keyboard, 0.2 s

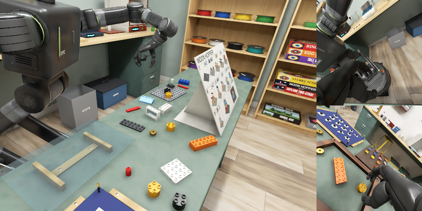R -468 354 -53, 0 100 0, 91 0 -41, 46, tips 15 16 124, 24 77 125, 6 78 125, -10 41 66, -21 39 59. L -47 291 961, 0 100 0, 98 0 -19, 46, tips 15 -16 124, 24 -77 125, 6 -77 125, -10 -40 66, -22 -40 59. Base. Camera 1173, 4 49 87, 100 -8 0

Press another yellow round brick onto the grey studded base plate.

-
